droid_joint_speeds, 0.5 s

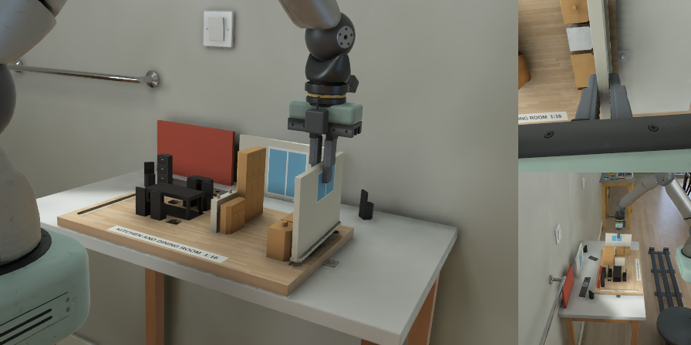R joints 14 33 -10 103 9 43 -29, 530 -190 149, 4 0 -100, 0 -100 0, 10. Torso joints 528. Base. Camera -236 -490 360, 85 46 -25, 49 -87 5

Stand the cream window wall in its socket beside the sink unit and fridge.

[0.00, 0.03, 0.00, 0.02, 0.00, -0.03, 0.01, 0.95, 0.000, 0.000, 0.000, 0.000]
